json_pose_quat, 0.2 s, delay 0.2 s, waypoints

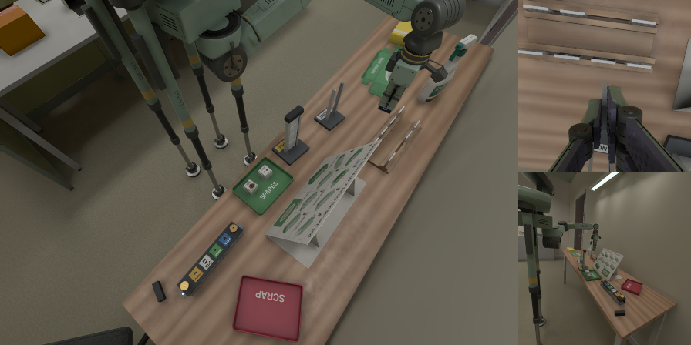R 685 195 184, 0 0 -100, 6 -100 0, 4. Base. Camera 745 -430 745, -33 34 -88, 78 63 -5
{"arm": {"position": [0.685, 0.195, 0.184], "rotation": [0.000, -1.000, -0.031, -0.002], "gripper": 0.004}, "base": [0.000, 0.000, 0.000]}

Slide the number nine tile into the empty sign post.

{"arm": {"position": [0.652, 0.194, 0.207], "rotation": [-0.001, -0.971, 0.241, 0.001], "gripper": 0.000}}
